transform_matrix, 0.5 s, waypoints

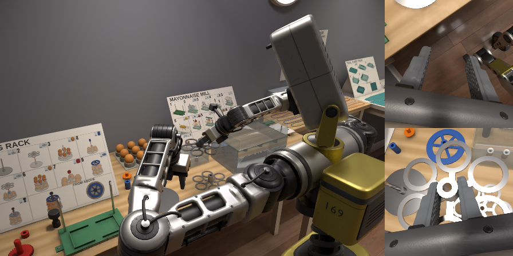R 500 50 1092, 68 23 -69, 33 -94 0, 24. L 325 291 1093, 23 -25 -94, -75 -67 0, 48. Base. Camera -317 683 1617, 74 -53 -41, -58 -81 0
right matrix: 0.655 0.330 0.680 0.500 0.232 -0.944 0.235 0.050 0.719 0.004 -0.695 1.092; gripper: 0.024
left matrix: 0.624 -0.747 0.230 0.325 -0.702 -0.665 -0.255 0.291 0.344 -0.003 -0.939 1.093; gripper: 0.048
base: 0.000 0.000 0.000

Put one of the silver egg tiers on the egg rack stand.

right matrix: 0.595 0.506 0.625 0.521 0.353 -0.863 0.362 0.238 0.722 0.005 -0.691 1.074; gripper: 0.000
left matrix: 0.622 -0.748 0.230 0.324 -0.703 -0.663 -0.257 0.290 0.345 -0.002 -0.939 1.093
